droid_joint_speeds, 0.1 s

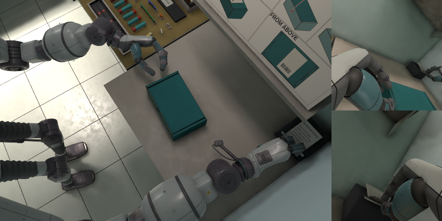R joints 57 36 -26 72 -15 -13 58, 991 -414 90, 76 -2 -65, 65 -2 76, 0, tips 22 51 151, 29 68 154, 6 72 153. L joints 29 17 -14 113 47 -44 48, 688 12 91, 17 -91 -37, -98 -17 -2, 22, tips 21 -35 153, 30 -77 154, 6 -78 154. Torso joints 466. Base. Camera 613 -455 934, 6 33 -94, 94 -34 -6

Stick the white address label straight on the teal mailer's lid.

[-0.18, -0.21, 0.45, 0.09, -0.36, 0.22, -0.07, 1.00, 0.000, 0.000, 0.000, 0.000, 0.000, 0.000, 0.000, 0.000, 0.000, 0.05, 0.05, -0.04, 0.06, -0.05, 0.03, -0.14, 0.85, -0.003, 0.041, 0.012, 0.005, -0.045, 0.013, 0.001, -0.027, 0.008, 0.000, 0.000, 0.000, 0.00]
